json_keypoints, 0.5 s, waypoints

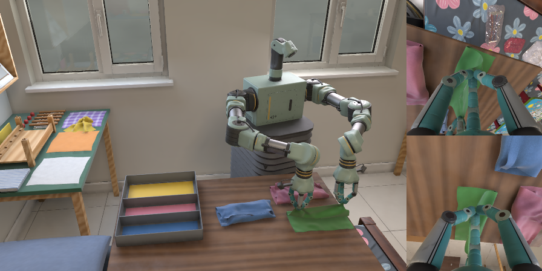R 600 -199 89, 1 0 -100, -81 59 0, 1, tips 0 -5 147, 9 6 146, -8 7 147. L 630 -14 93, 13 -3 -99, 82 57 9, 0, tips 0 7 148, 7 -6 149, -5 -6 148. Base. Camera 1482 -897 973, -84 29 -47, 34 94 -2
{"right": {"points": [599.5, -198.6, 208.8, 608.6, -205.0, 88.9, 591.5, -192.4, 88.8], "thumb": [0.0, -4.6, 146.7], "index": [8.6, 6.2, 146.3], "middle": [-7.9, 7.0, 146.6]}, "left": {"points": [614.3, -10.5, 211.7, 638.7, -8.3, 93.8, 622.1, -19.8, 91.9], "thumb": [0.0, 7.0, 148.3], "index": [7.0, -5.6, 149.0], "middle": [-5.2, -6.5, 148.5]}, "base": [0.0, 0.0, 0.000]}

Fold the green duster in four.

{"right": {"points": [556.1, -194.5, 224.9, 574.5, -210.0, 104.8, 537.3, -177.9, 105.0], "thumb": [0.0, 19.9, 129.7], "index": [-19.4, -11.8, 122.3], "middle": [21.2, -12.2, 121.7]}, "left": {"points": [591.9, -4.9, 229.1, 611.9, 2.2, 110.1, 587.9, -15.4, 108.7], "thumb": [0.0, -8.9, 139.3], "index": [-13.2, 7.7, 135.0], "middle": [12.6, 7.8, 135.1]}}
